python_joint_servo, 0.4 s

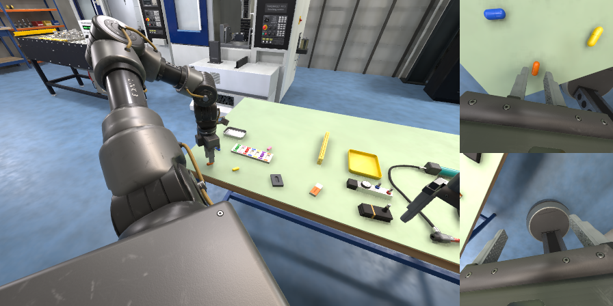R joints 147 -13 -131 94 -27 51 -153, 454 53 236, 0 0 -100, 0 -100 0, 110. L joints 14 115 -44 113 -55 12 107, 261 638 42, 0 0 -100, 5 -100 0, 28. Torso joints 621. Camera 87 78 528, 33 71 -63, 90 -43 0
right.servo_j([2.564, -0.235, -2.290, 1.636, -0.469, 0.896, -2.677])
right.gripper.move(0.110)
left.servo_j([0.252, 2.008, -0.763, 1.975, -0.967, 0.209, 1.871])
left.gripper.move(0.028)
torso.move(0.621)

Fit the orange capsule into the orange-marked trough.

left.servo_j([0.249, 1.994, -0.775, 1.966, -0.959, 0.198, 1.869])
